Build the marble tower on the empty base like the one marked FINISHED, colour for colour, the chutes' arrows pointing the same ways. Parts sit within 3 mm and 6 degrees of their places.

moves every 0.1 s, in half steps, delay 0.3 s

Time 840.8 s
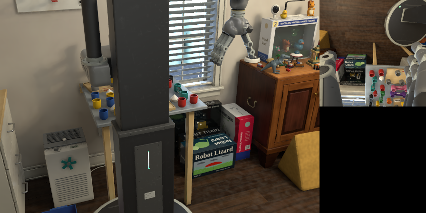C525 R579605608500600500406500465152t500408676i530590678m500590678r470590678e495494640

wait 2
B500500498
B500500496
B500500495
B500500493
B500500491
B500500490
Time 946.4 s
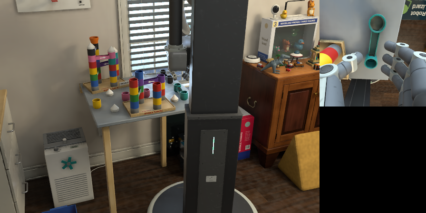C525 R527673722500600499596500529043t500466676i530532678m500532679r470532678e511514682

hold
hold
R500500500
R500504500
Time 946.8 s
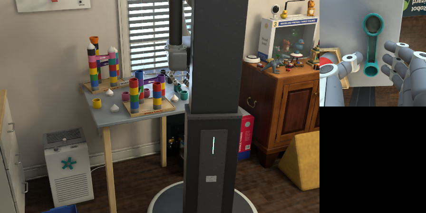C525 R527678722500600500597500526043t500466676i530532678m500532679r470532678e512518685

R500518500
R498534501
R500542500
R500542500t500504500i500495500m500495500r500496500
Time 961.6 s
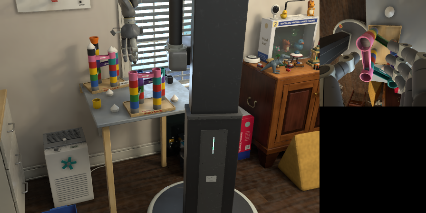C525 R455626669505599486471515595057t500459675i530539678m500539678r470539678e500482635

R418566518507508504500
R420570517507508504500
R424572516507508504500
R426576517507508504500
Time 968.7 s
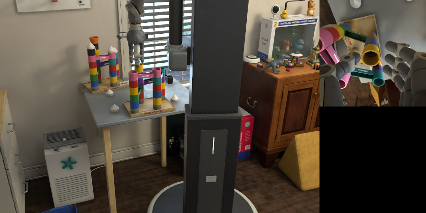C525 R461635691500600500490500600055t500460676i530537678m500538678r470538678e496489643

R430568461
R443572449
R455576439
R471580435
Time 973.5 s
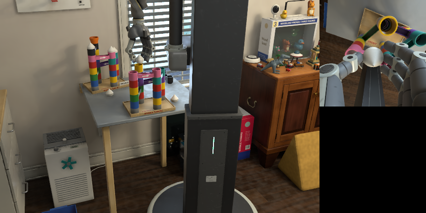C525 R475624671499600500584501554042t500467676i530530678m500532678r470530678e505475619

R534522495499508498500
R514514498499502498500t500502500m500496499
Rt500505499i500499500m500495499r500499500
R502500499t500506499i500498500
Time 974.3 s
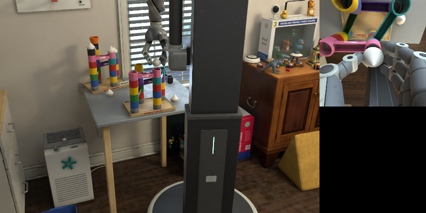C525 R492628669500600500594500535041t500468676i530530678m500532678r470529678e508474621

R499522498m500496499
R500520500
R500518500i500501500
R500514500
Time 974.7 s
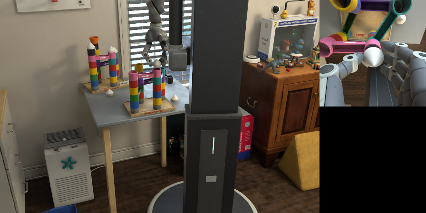C525 R491631669500600500594500535042t500467676i530530678m500533678r470529678e506476624

R500510500
R500508500t500503499
hold
Rm500496500
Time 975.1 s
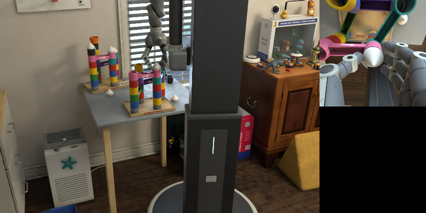C525 R491635669500600500594500535042t500467676i530531678m500532678r470530678e503478626

Ri500499500
Rr500499500
hold
Rt500501500i500501500m500499500r500499500
Rt500499500m500501500r500501500
R500498500t500498500i500503500m500502500r500503500
R500494500t500496500i500504500m500503500r500505500
R502472499t500495500i500505500m500504500r500506500
R504446501t500493500i500506500m500505500r500508500
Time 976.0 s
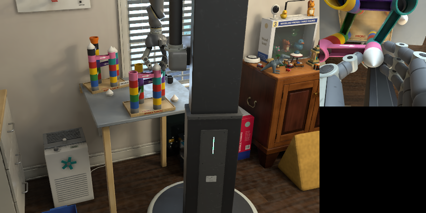C525 R491635669500600500594500535043t500466676i530531678m500533678r470529678e503478626

R517426510499504498500i500505500
R534422526499508498500
R556440547498520499500
R575468563498534499500e518496514
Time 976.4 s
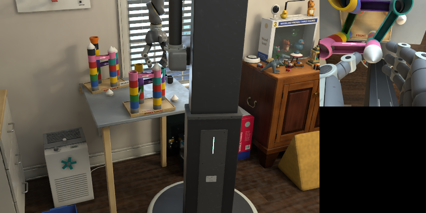C525 R492627669500600500594500535053t500461676i530537678m500538678r470537678e511472620

R580502570498544499500
R576530569496550499500
R569556565496550499500
R557576557496550499500
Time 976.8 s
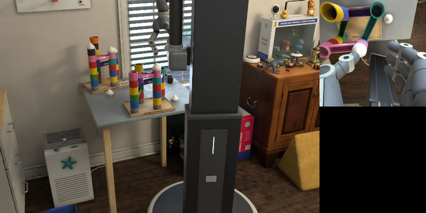C525 R505616680500600499599501516057t500459676i530539678m500539678r470539678e517471622

R541592547498550499500
R527600538498550501500
R513606527498548501500
R505608519499550502500
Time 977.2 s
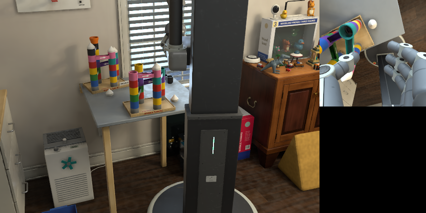C525 R519630694499600495597500477057t500459676i530539678m500539678r470539678e505483644

R495610512499550502500
R486608508499548502500
R480598503501544502500e478580551
R479584499501540502500
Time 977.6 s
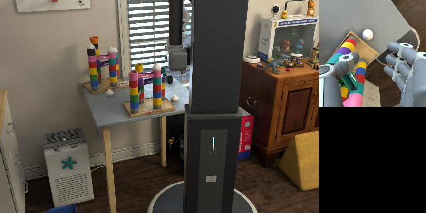C525 R522654699496600493582499443057t500459676i530539678m500539678r470539678e499502664

R483564498501526502500
R487546497501510502500
R491524498502502501500
hold
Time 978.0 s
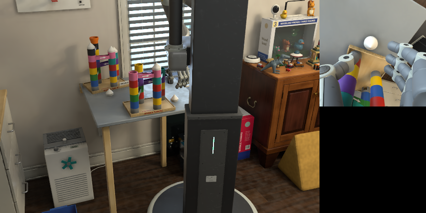C525 R518674700492599493560499420057t500459676i530539678m500539678r470539678e495517674

hold
R500498500500500500500
hold
hold
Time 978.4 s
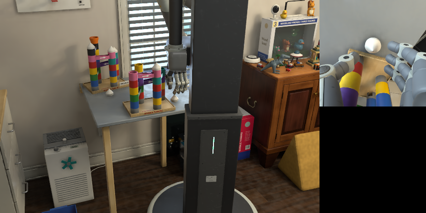C525 R517679700491599494558500419057t500459676i530539678m500539678r470539678e495520675

R500520500
R500540500
R500548500
R500546500m500499500
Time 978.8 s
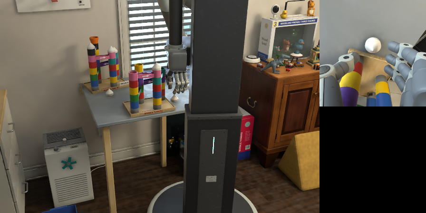C525 R517679700491599494558500418057t500459676i530539678m500539678r470539678e495521675

R499538498t500503500i500499500m500498500r500499500
R500528500i500497500m500496500r500497500
R500518500t500505500i500495500m500494500r500495500
R500512500t500505500m500494500r500495500
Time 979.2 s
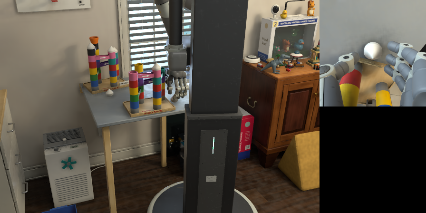C525 R517689700492599494558500419057t500459676i530539678m500539678r470539678e495530680

Rt500505500i500495500m500495500r500495500
Rt500505500i500495500r500495500
Rt500506499i500497500m500496499r500497500
Rt500511497i500495499m500493498r500495499
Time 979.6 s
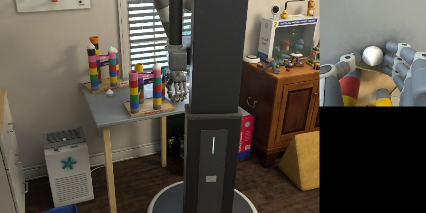C525 R517693700492599494558500419046t500463676i530535678m500533678r470535678e495532681

R500496500t500512497m500492498r500496499
R500472500t500508498i500497499m500493498r500497499
R500444500i500498500m500491499r500498500
R502416499t500503499m500492498
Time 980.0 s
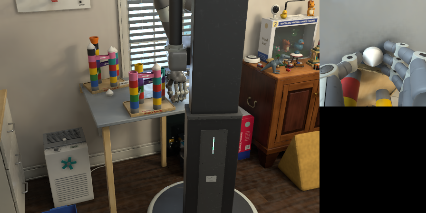C525 R517693700492599494558500419041t500468675i530530677m500532678r470530677e495532681

R504398499t500502500i500501501m500493499r500501501
R504390499t500501500
R501388498t500501500i500502500m500494499r500502500e499416434
R495388497498494501500t500501500i500502500r500502500
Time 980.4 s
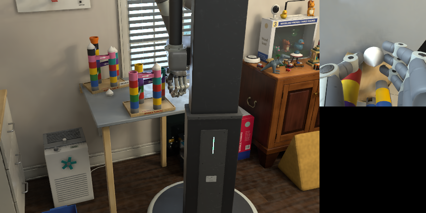C525 R517679700491599494558500418041t500469675i530527677m500533679r470527677e496517674

R485390500498488499500t500501500m500495499
R468396502498478499500t500501500
R450406505499470498500t500501500r500501500
R434432507499466498500
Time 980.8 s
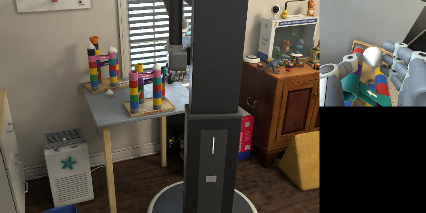C525 R516654699491599494560501420042t500467676i530530678m500532679r470530678e497498658

R426462509498466501500
R439492510498476501500
R460510506500486500500
R482510503
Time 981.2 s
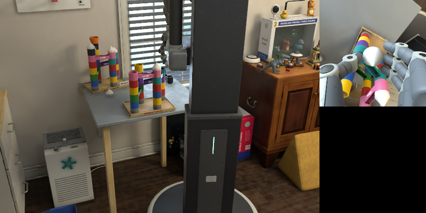C525 R505637700494599492576500435042t500467676i530530678m500532679r470530678e496490645

R494504502
hold
hold
R499508498
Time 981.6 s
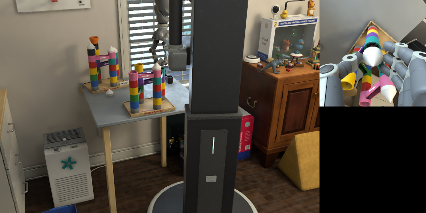C525 R497638701495599492582500443042t500466676i530530678m500532679r470531678e493492645

R499518498
R502524499
R500522500
R500518500
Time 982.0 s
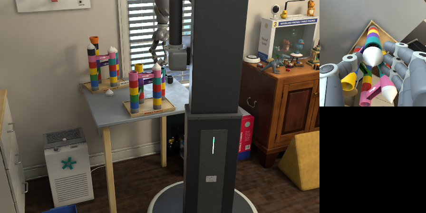C525 R497639701494599492582500443042t500466676i530530678m500532679r470531678e493493646

R500514500
R500510500
R502508499
hold
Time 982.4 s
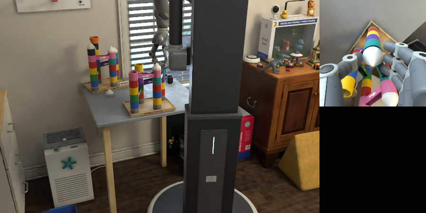C525 R497644701494599492582500443042t500466676i530530678m500532679r470531678e492496649

R500502500
R500502500t500503499
hold
hold
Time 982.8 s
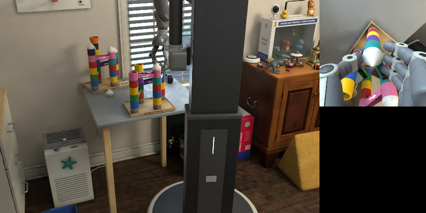C525 R497645701494599492582500443042t500466676i530530678m500532678r470531678e492496650

R500500500498498501500t500502500m500497500
Rt500500501m500499500
R500500500500500500500t500498500i500502500m500501500r500502500
R500494500t500497500i500503500m500503500r500503500
R502474501t500496500i500505500m500504500r500505500
R508456506t500501500i500499500m500499500r500499500
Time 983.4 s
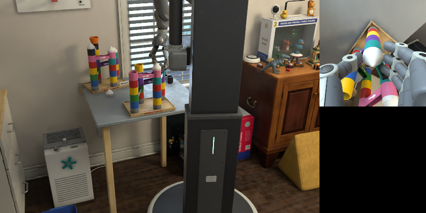C525 R497645701494599491583500444043t500466676i530530678m500532679r470531678e492496650

R519454526500496500500i500498500
R534468549502492499500t500496499i500504500m500503499r500504500
R545490575503484497500t500494499i500507500m500506499r500507500
R549508591503476497500t500502499i500501500m500499499r500500501
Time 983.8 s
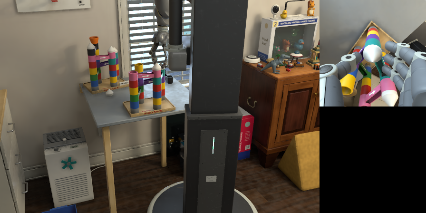C525 R498638702494599491583500444047t500464676i530533678m500534679r470533678e494492647

R542522596505472497500t500508499i500495500m500494500r500495500
R536532596508470498500t500503500i500497500m500497500r500497500
R527538594508468498500t500502500m500499500r500498499
R522542598510468497500t500509498i500495499m500495499r500494499
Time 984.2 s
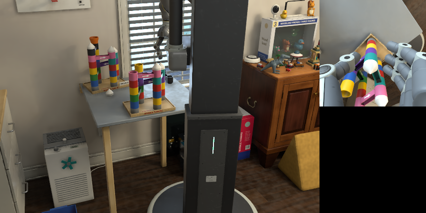C525 R508637720497600493590500456050t500462675i530536678m500536678r470536678e498498659

R515546597510470499500t500502500i500499500m500499500r500499500
R509548595510470499500t500507499i500496500m500496500r500497500
R504550594510468499500t500496502i500501501m500501501r500502501
R498552594510468499500t500496501
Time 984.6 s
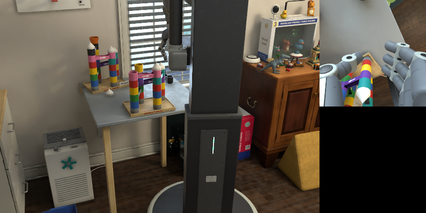C525 R513646741500600497598499479039t500469675i530531677m500531677r470531677e501511674

R492554593511470501500
R487556592511470501500
R480558590511468501500
R475558585509470504500
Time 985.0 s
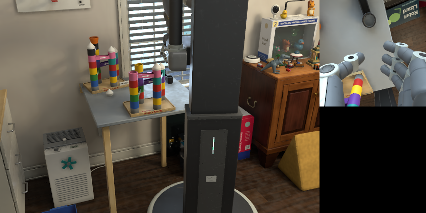C525 R514657762501600503600499502040t500468676i530531678m500531678r470531678e506527686

R472556576509474504500
R476552564509478502500
R479542545507486502500
R484532525505494503500
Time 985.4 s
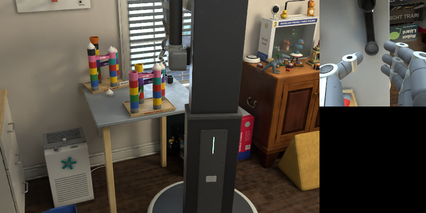C525 R510670781498600508597500525041t500466676i530531678m500531678r470532678e512547694

R489516511
hold
R498500501
hold
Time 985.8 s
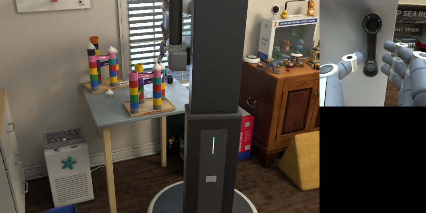C525 R506678789497599511594500534041t500466676i530531678m500531678r470532678e515559697

R500502500
R501518502500498500500
R501534502
R501544502
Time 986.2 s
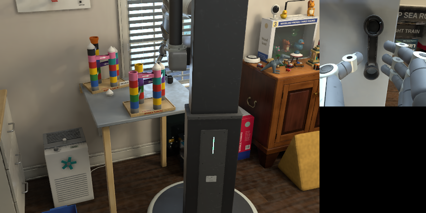C525 R506678790496599512594500534041t500466676i530531678m500531678r470532678e515559697

R498542501t500504500i500496500m500495500r500495500
R499534498t500510500i500495500
R500526500t500506500i500495500m500495500r500494500
R501518502t500505500i500495500m500495500r500494500
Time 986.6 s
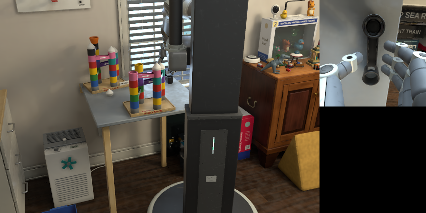C525 R506686790496599511594500534041t500466676i530531678m500531678r470531678e517568697

R500512500t500504500i500495500m500495500r500495500
Rt500503499i500499499m500498499r500499499
R500500500t500509498i500496499m500496499r500496499
Rt500511496i500495498m500495498r500495498
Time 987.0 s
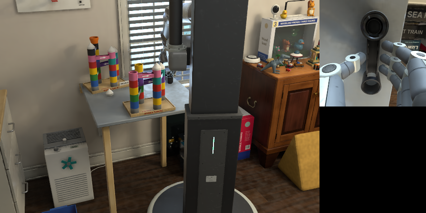C525 R506691790496599511594500534028t500473676i530525678m500525678r470524678e518573697

Rt500511496m500494498r500494498
R500494500t500509497
R500472500i500495499
R499444498r500495499
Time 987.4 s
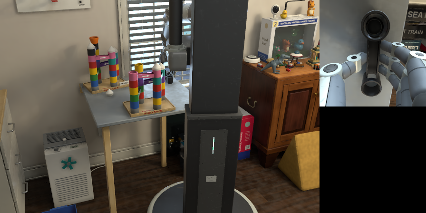C525 R506691790496599511594500534023t500477675i530523678m500523678r470523678e519573697

R494416485500498500500
R489404466498492501500
R482404449498480501500t500508498e466376474
R477412436498466499500m500495499e474378465
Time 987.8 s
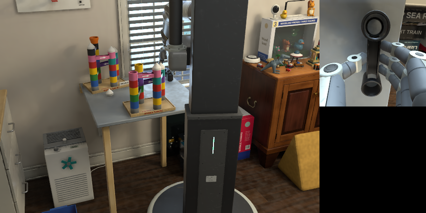C525 R506683789496599512594500534022t500477675i530523678m500523678r470523678e515560697

R472420427499450498500e488382464
R470424419498438499500t500507498
R471432415498434499500i500496499m500496499r500496499
R469434413498432499500t500506498
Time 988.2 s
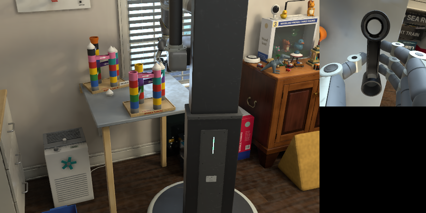C525 R501663778494599511585500552023t500477675i530523678m500523678r470522678e510532690

R468440411498432499500i500497499
R468442409498432499500m500497499r500497499
R467446407496432499500t500505498
R465448408496432499500
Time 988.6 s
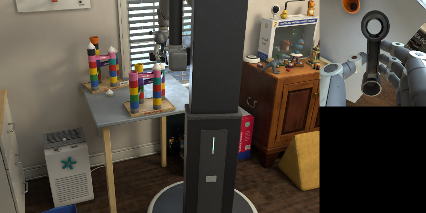C525 R495648759490599507550499587023t500477675i530523678m500523678r470522678e513511681

R465452406498432501500
R464454404498432501500
R464456404498432499500
R464458402498432499500t500507498i500496499m500496499r500496499
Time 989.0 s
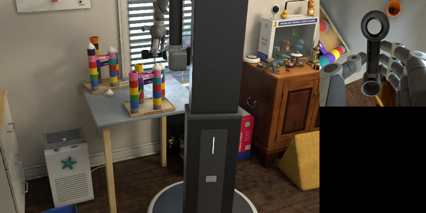C525 R487636739488599501501499600023t500476675i530523678m500523678r470523678e518496671

R461462401498432499500
R461464401498432499500
R461468401498432499500
R461474399498432499500
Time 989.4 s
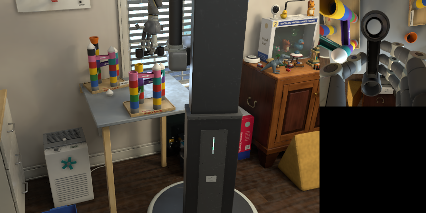C525 R480627717489599495452499588023t500476675i530523678m500523678r470523678e521485660

R460480397498434501500
R462488396498436501500
R467502407498448499500
R469516423498460499500
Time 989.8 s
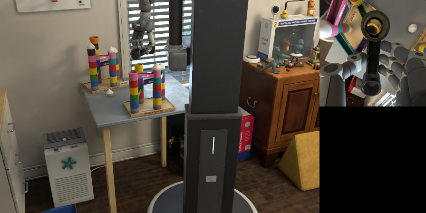C525 R471621695494599491415500552023t500476675i530523678m500523678r470522678e521479651

R478528450498476501500
R491530473500490500500
R500518492
R499506498
